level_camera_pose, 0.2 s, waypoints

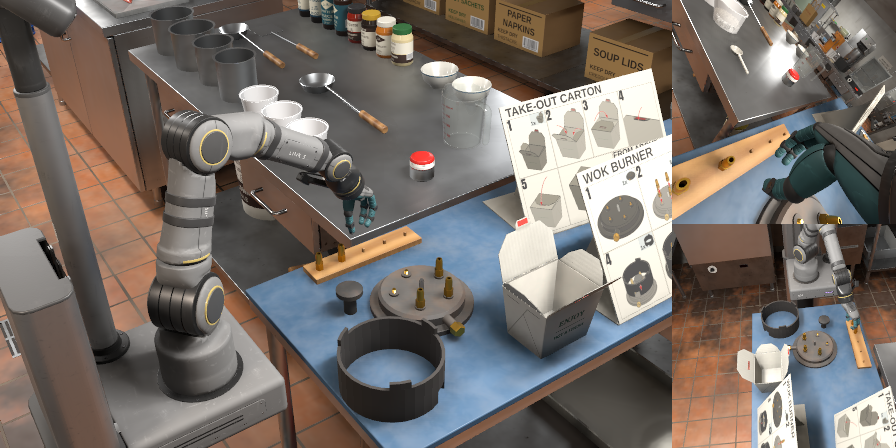R -2 907 1372, -6 100 -7, 62 9 78, 29, tips 13 19 105, 20 60 105, 5 60 105. Base. Camera 1906, -3 55 83, 100 5 0
R499727593494600493562509578029t500500500i500500500m500500500 B500500500

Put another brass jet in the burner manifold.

R492732597500600498519502598029i500500501
